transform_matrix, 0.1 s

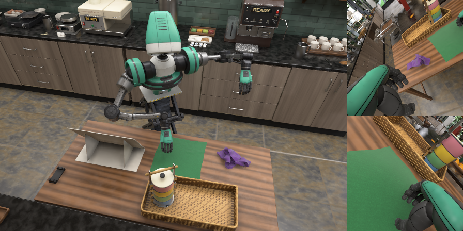R 433 -138 852, -2 1 -100, 96 -29 -2, 44, tips 15 18 125, 21 76 125, 4 76 125, -13 76 122, -28 79 109. L 405 399 1138, -1 2 -100, -86 51 2, 44, tips 15 -17 125, 21 -76 126, 4 -77 125, -13 -76 121, -28 -79 109. Base. Camera 1398 -575 2103, -67 32 -67, 43 90 1
right matrix: 0.293 0.956 -0.021 0.433 0.956 -0.292 0.012 -0.138 0.005 -0.024 -1.000 0.852; gripper: 0.044; thumb: 0.015 0.018 0.125; index: 0.021 0.076 0.125; middle: 0.004 0.076 0.125; ring: -0.013 0.076 0.122; little: -0.028 0.079 0.109
left matrix: -0.506 -0.863 -0.010 0.405 -0.863 0.505 0.022 0.399 -0.014 0.020 -1.000 1.138; gripper: 0.044; thumb: 0.015 -0.017 0.125; index: 0.021 -0.076 0.126; middle: 0.004 -0.077 0.125; ring: -0.013 -0.076 0.121; little: -0.028 -0.079 0.109
base: 0.000 0.000 0.000

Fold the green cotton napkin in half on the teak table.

right matrix: 0.293 0.956 -0.022 0.434 0.956 -0.292 0.011 -0.137 0.004 -0.024 -1.000 0.852; thumb: 0.015 0.017 0.125; ring: -0.012 0.076 0.122
left matrix: -0.505 -0.863 -0.009 0.405 -0.863 0.505 0.021 0.400 -0.014 0.019 -1.000 1.138; ring: -0.013 -0.077 0.122
base: -0.006 -0.004 -0.079
